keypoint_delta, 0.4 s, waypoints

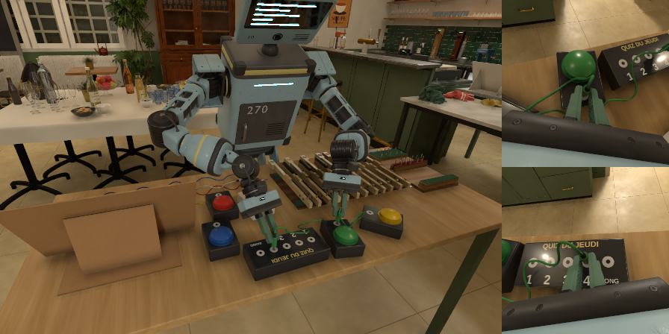R 70 520 577, 36 72 -60, -85 0 -52, 12. L 286 522 694, -13 75 -65, -98 0 20, 13. Base. Camera 602, 1 47 89, 100 -2 0

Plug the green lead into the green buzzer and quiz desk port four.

R500513499491502496511502509 L500513500512502498488502503 B500500500
